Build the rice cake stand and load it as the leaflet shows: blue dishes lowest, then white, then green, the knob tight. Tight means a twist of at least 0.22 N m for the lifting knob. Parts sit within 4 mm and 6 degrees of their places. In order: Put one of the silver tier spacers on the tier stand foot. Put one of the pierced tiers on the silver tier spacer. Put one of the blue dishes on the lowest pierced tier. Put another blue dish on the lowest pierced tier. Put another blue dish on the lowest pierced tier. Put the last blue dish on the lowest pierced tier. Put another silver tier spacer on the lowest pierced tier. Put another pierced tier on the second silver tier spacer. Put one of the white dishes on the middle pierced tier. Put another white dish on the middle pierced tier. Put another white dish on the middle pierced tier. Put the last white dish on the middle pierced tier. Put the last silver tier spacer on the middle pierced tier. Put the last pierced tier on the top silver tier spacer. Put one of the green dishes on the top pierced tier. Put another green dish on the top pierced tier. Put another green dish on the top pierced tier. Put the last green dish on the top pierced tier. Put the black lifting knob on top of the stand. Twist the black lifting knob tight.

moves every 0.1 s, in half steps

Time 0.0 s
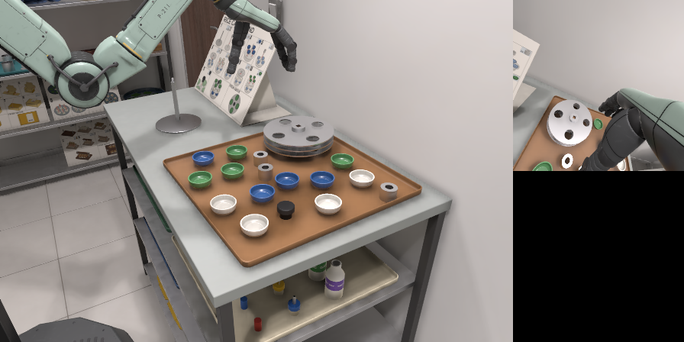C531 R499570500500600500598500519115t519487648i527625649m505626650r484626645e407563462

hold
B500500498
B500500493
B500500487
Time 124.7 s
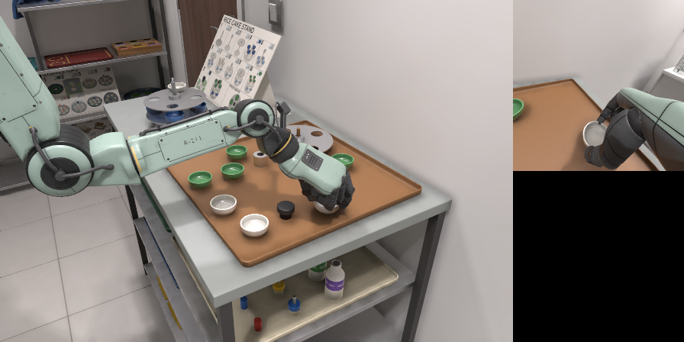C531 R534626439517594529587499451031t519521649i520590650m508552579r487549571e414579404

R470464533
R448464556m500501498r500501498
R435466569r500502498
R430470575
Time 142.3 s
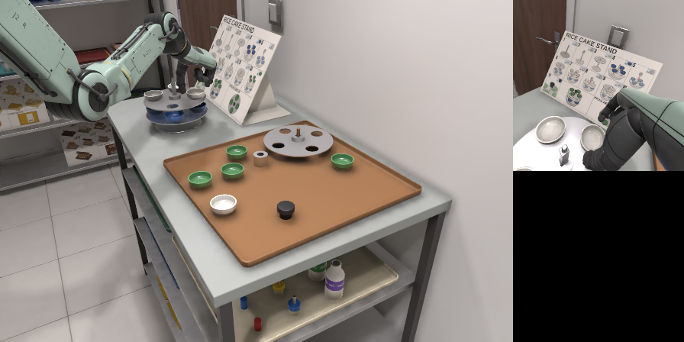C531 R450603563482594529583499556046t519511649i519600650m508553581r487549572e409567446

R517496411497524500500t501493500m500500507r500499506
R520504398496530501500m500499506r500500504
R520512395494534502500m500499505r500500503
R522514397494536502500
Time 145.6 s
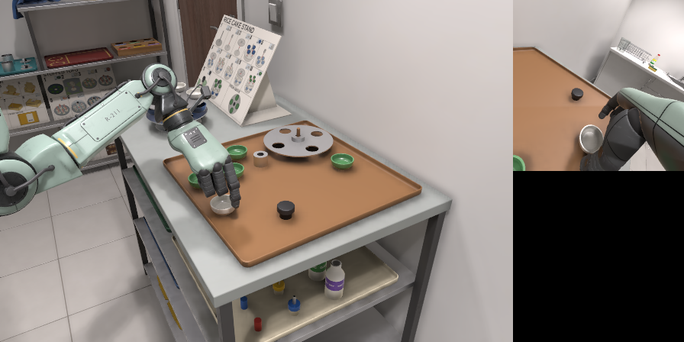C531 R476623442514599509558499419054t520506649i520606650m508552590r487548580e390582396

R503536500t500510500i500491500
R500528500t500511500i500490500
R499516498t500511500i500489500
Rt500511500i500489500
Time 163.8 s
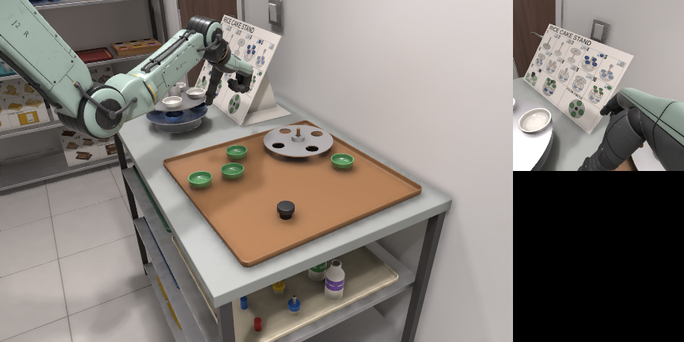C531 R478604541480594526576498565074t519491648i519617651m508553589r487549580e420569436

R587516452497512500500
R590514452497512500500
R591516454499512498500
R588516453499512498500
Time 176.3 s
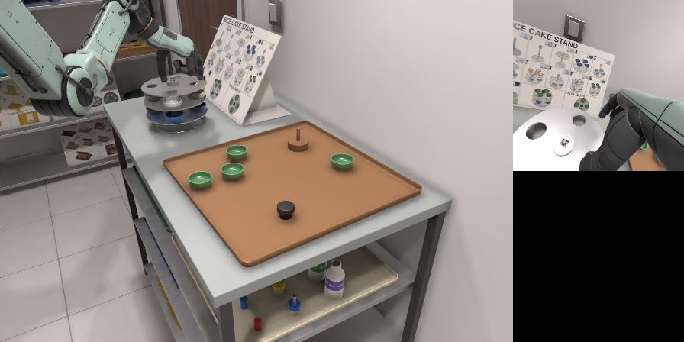C531 R444592550497597525600500510058t520504649i520609650m508553589r487549579e401566449

R568504416500500500500t499500500i500500499
R567504417t500503500i500497500m500499500
R567504417t500517500i501484501m500500496r500500497
R567504414t500499499i500499500m500500499r500500501
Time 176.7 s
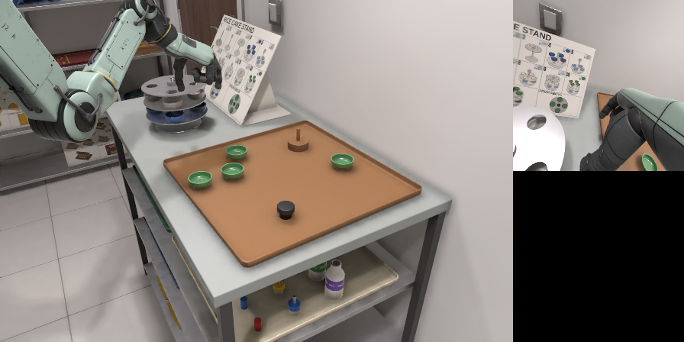C531 R459593532497597525600501510052t520507650i520605651m508552589r487549579e405573436

R567504417t500496499m500500501r500500501
R567508417500500497500t500493499
R563522420t500498500m500500501
R560540425
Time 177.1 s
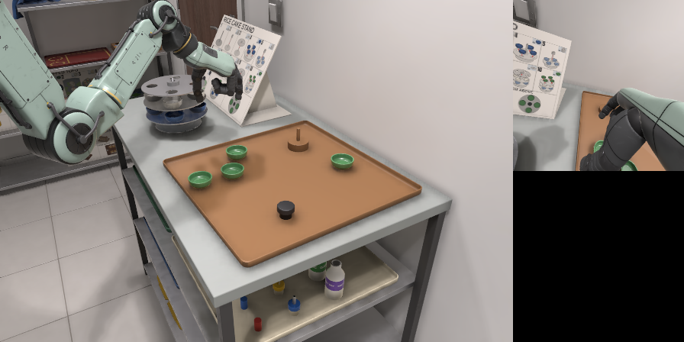C531 R474595513498597526599500510056t520505649i520607650m508552590r487549580e406577423

R549564439
R534582457
R518582475
R507574489
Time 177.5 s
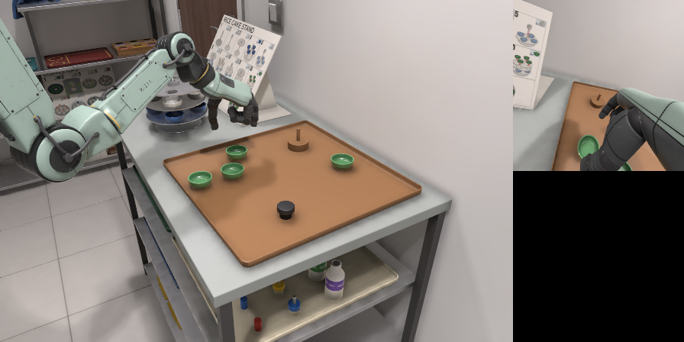C531 R482611503497597525599500510056t519505649i520607650m508552590r487549580e404579414

R500554497
R499536498
R500516500
hold
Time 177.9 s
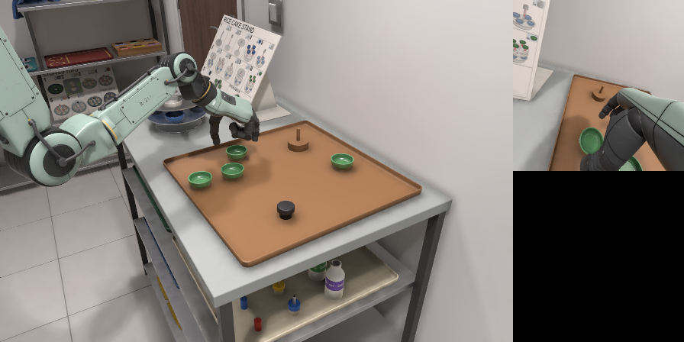C531 R482620503498597525599500510056t519505649i520607650m508552590r487549580e403580413

hold
hold
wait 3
R500520500t500503500i500496500
R498536501502500499500t500506500i500493500
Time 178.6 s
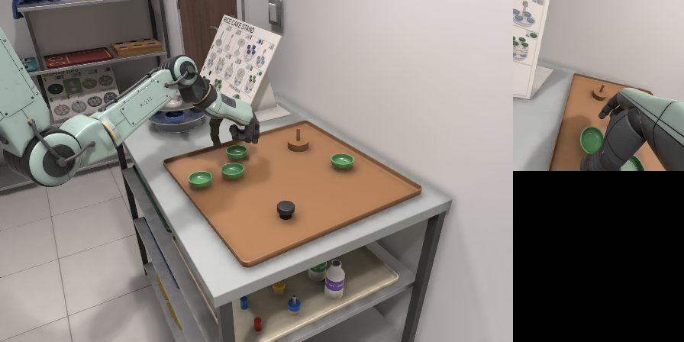C531 R482622503498597525599499510054t519506649i520605650m508552590r487549580e403580413

R498538501t500510500i500490500
R500530500t500511500i500489500
R500518500t500510500i500489500
Rt500510500i500495500
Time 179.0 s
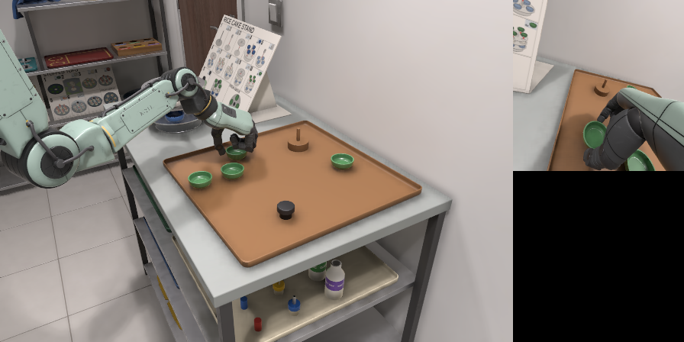C531 R482628503498597526599499510035t519518649i520592650m508552590r487549580e402580412

R499500498t500508500i500495500
Rt500498500i500499500
Rt501503499i501491499m500500498r500500499
Rt501510498i502485498m500500496r500500496
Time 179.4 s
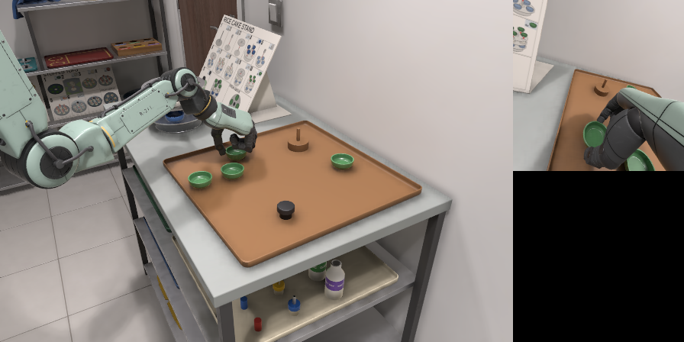C531 R482628503499597526599499510033t520519649i520590650m508552588r487549579e402580411

Rt501517497i502482497
Ri502485497m500500496r500500496
Rt501519497i502482497m500500496r500500497
Rm500500496r500500497
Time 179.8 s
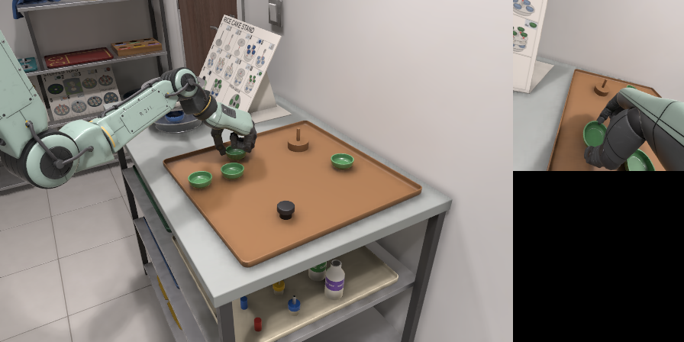C531 R482628503499597526599499510031t520520648i520589650m508552583r487549574e402580411

R500496500m500500496r500500497
R500482500m500500496r500501497
R500462500
R501436502m500500497r500501497
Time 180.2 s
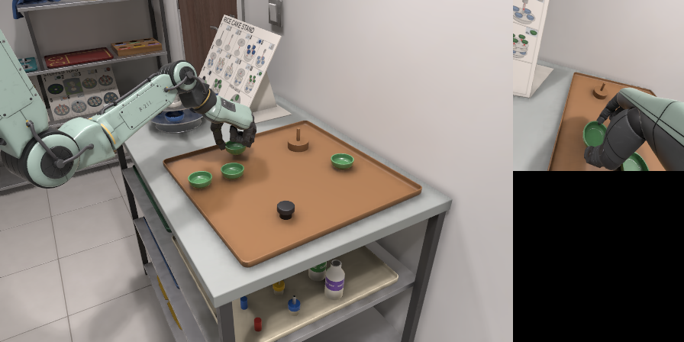C531 R482622503499597526600499510031t520520648i520589650m508552579r487550571e402580412

R501416502
R500404500m500501498r500501497
R500400503
R495398509
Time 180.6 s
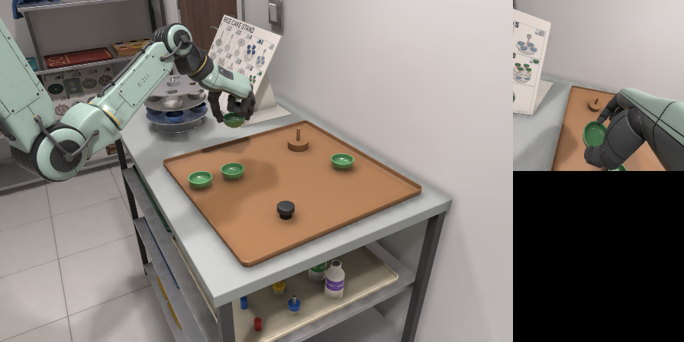C531 R482601503499596526600498510032t520520648i520589650m508553577r487551568e405579415

R490402519m500501499r499501499
R478414539
R464428558
R453452572
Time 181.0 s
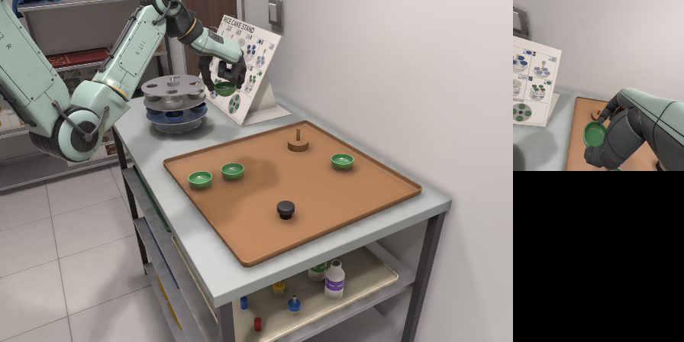C531 R476583513499596526600498510032t520520648i520589650m508554576r486551567e409576426

R449472580
R448486584
R446496586
R443500585
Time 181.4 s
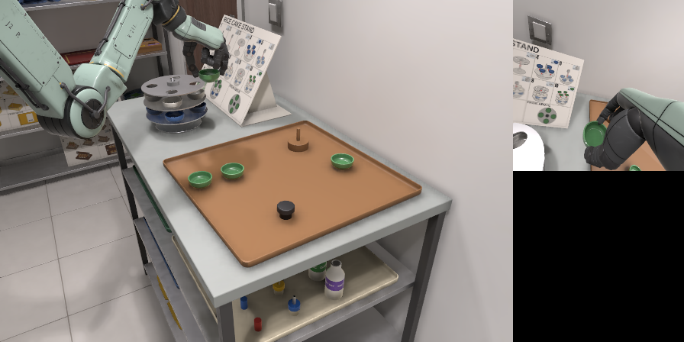C531 R464581531499597526600499510032t520520648i520589650m508554576r486551567e408571439

R443498585501500502500
R446498586
R446498586
R445498584
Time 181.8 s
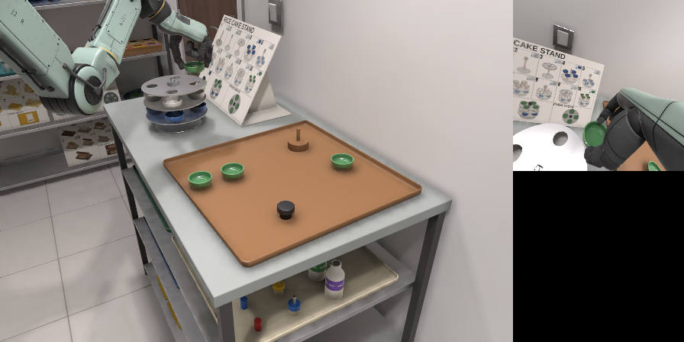C531 R452581550498597526600499509032t520520648i520589650m508554576r486551567e405565451

R445498584
R445500584
R446502583
R448510581
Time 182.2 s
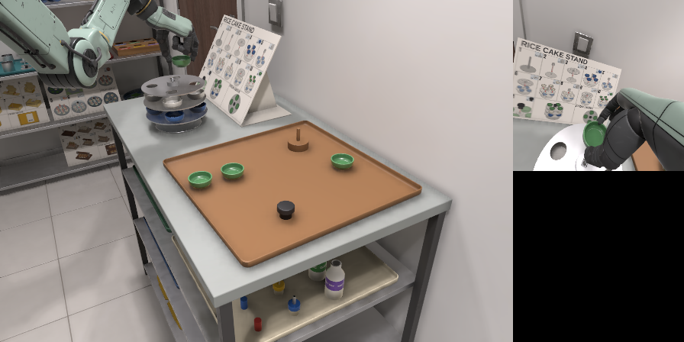C531 R439582569498597526600499510032t520520648i520589650m508554576r486551567e400555464

R451520576
R461532560
R473538540
R487536519
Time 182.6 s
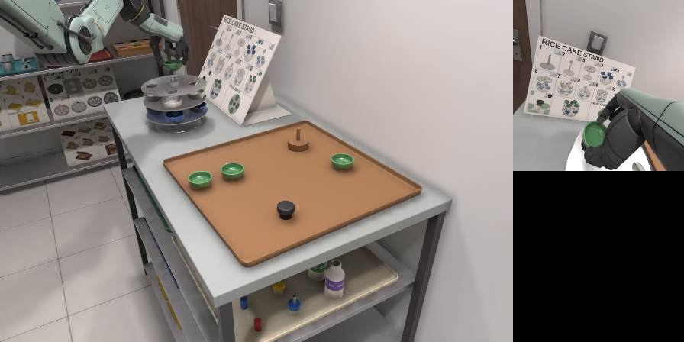C531 R431589581498597525600499510032t520520648i520589650m508554576r486551567e397546474

R498526507
hold
R502502499
hold
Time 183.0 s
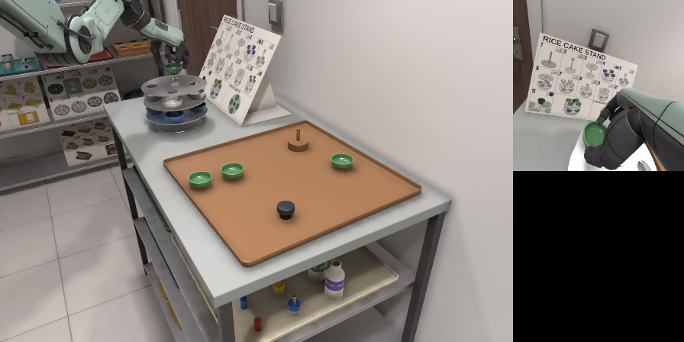C531 R432592581498597526600499510032t520520648i520589650m508554576r486551567e396546474

hold
hold
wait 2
R500510500
R500522500
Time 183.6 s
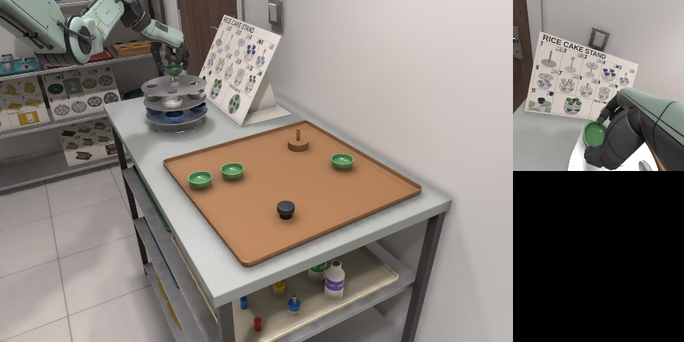C531 R432593581498596526600499510032t520520648i520589650m508554576r486551567e396546474

R500522500
R499514498
R499506498
hold
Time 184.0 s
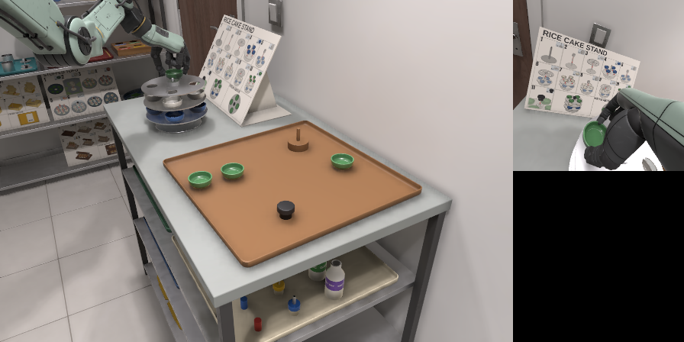C531 R431596581498597526600499510032t520520648i520589650m508554576r486551567e396546473

hold
R500502500t501514498i501486497
Rt500505500i500495500
Rt500499500i500501500
hold
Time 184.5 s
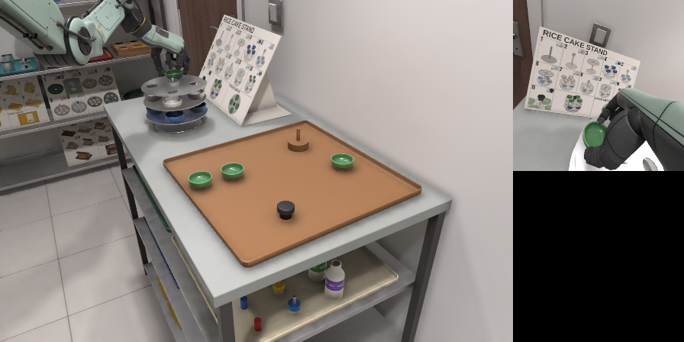C531 R431596581498596526600499510035t519519649i519590650m508554576r486551567e396546473

Rt500499500i501501500
hold
hold
R502488499t500497500i500503500
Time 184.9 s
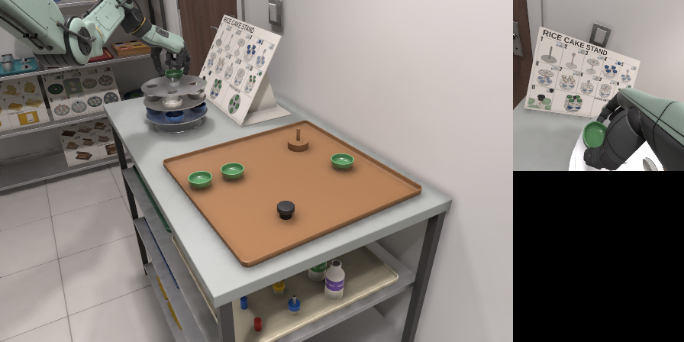C531 R431596581498597526600499510036t519517649i520591650m508554576r486551567e396546473

R502468499t500493500i499508500m500499506r500498505
R512454493t500489500i499512500m500499507r501497508
R526450481500498500500t500489500i499512500m500500507r501497508
R546462462498496501500t500492500i500509500m500500507r501499507
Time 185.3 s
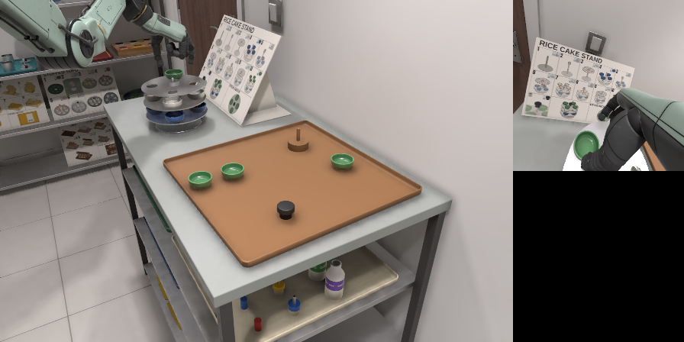C531 R435586578498596527599499511053t519506649i519604650m508553583r487548575e398547472

R567482446498496501500t500497500m500499506r500500505
R582502436500496500500m500499505
R585516433500496500500r500500502
R583522434500496500500
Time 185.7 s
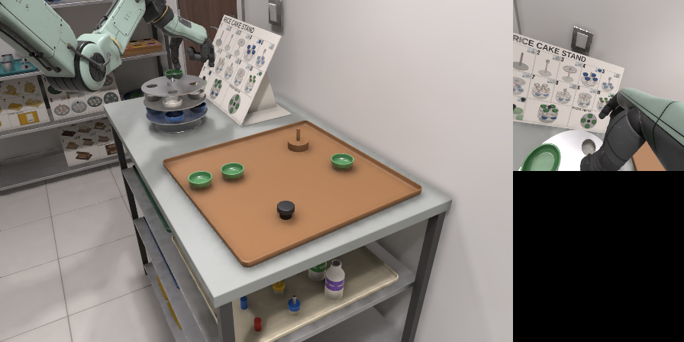C531 R453587564497596526599500514056t519505649i519607650m508552589r487548579e405556462

R583524434499494498500m500500501
R580524434499494498500
R582524433500496500500
R583524434500496500500
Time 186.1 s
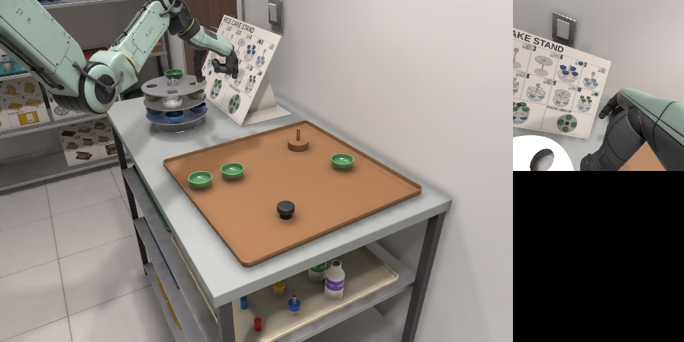C531 R471593550496597526598500518056t519505649i519607650m508552590r487548580e412563451

R583524434500494500500
R583524434500494500500
R580524434500496500500
R580524434500496500500
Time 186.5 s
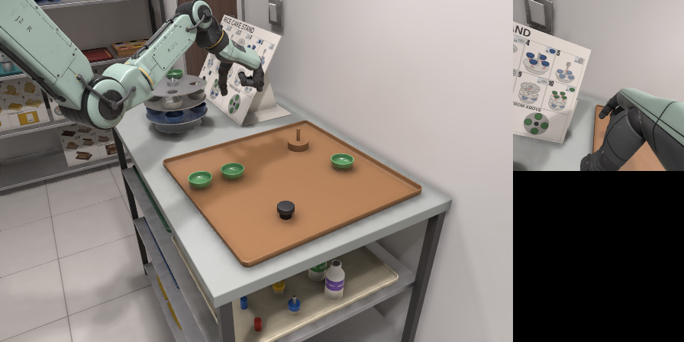C531 R489598535494597525597500523056t519505649i519607650m508552590r487548580e418567441

R583524434500494500500
R583524434499494498500
R582524433500496497500
R580524434502496499500
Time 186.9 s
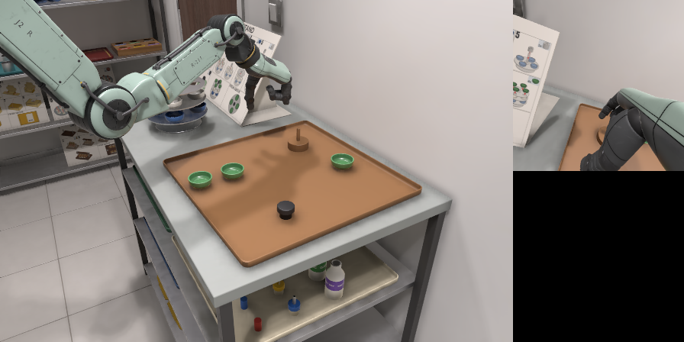C531 R507603521493597525596500527056t519505649i519607650m508552590r487548580e425568434

R580524434500494500500
R583522434
R583522434500496500500
R582524433500496500500
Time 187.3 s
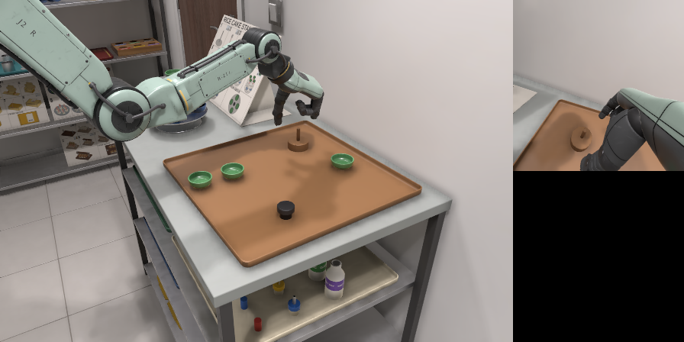C531 R526609506492597525595500531056t519505649i519607650m508552590r487548580e433567429

R582522433500496497500
R580524434500496497500
R580524437500496497500
R572526443
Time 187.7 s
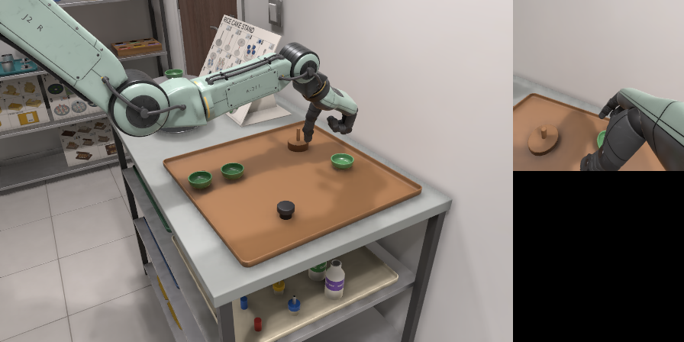C531 R543614492492597525594499534056t519505649i519607650m508552590r487548580e444562424

R559528452500498500500
R540524467
R522520482
R508514491
